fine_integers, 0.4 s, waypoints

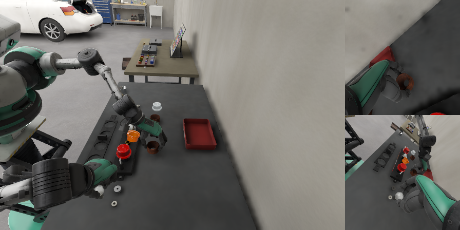R 517 -332 141, 1 0 -100, 15 99 0, 15, tips 15 32 124, 24 64 125, 6 60 125, -10 43 55, -22 42 50. L 645 -81 53, -1 0 -100, -100 0 1, 44, tips 15 -18 124, 24 -76 125, 6 -77 125, -10 -42 57, -22 -41 52. Base. Camera 690 -605 596, 5 81 -58, 100 -2 5
51663,-33209,14104,2435,31230,63,1515,1475,3219,12390,2376,6437,12541,598,6031,12506,-1027,4293,5529,-2229,4173,5037,64492,-8133,5323,22184,-22201,-140,4409,1505,-1751,12432,2367,-7602,12535,641,-7718,12479,-964,-4152,5697,-2155,-4102,5180,0,0,0

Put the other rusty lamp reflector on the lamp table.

51663,-33178,14156,2436,31231,66,0,1672,5196,11701,2081,4878,11958,611,5574,12349,-1055,4347,5593,-2193,4171,5029,64416,-8110,2287,22214,-22228,-33,2910,1794,-4608,11707,2177,-6028,12235,617,-6336,12088,-1051,-4223,5654,-2146,-4174,5046,4,6,4
